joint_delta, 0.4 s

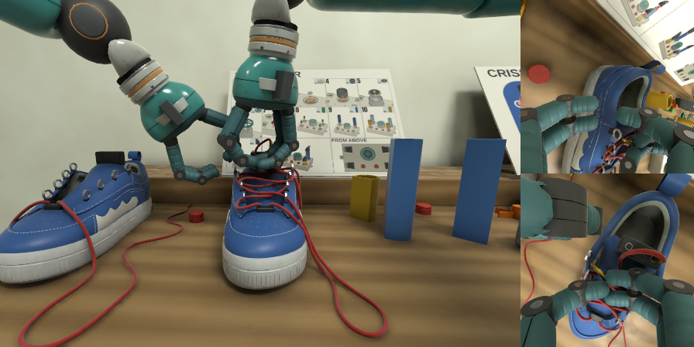R joints 115 45 -69 101 -94 86 -37, 517 7 107, 19 14 -97, 49 -87 -3, 0, tips 0 -7 129, 12 6 130, -12 4 130. L joints 130 71 -107 113 -86 27 -2, 562 61 102, 36 -56 -75, 19 -74 65, 17, tips 0 18 130, 12 -17 131, -12 -17 131. Torso joints 378. Base. Head 0 10. Camera 187 0 158, 98 0 -17, 0 -100 0

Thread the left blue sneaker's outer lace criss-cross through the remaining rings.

R500500500500499499500500t500502499i500498499m500500500 L439507580501471543509501t500500500i500500500m500500500 B500500500 E501500
